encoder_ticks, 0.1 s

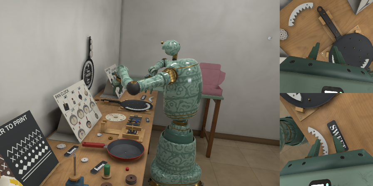R joints 107 53 -107 141 -121 73 -17, 358 -130 71, 4 30 -95, 100 -8 1, 43. L joints 80 63 -60 121 -133 101 -13, 505 253 133, 27 -20 -94, -58 -81 0, 43. Torso joints 224. Base. Camera -238 1773 631, 32 -90 -28, -93 -36 8
3266,2651,831,3647,669,2873,1857,43,2955,2759,1362,3420,538,3199,1906,43,224,0,0,2048

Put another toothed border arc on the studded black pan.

3261,2656,800,3647,687,2857,1726,43,2955,2759,1361,3419,538,3199,1906,43,224,0,0,2048
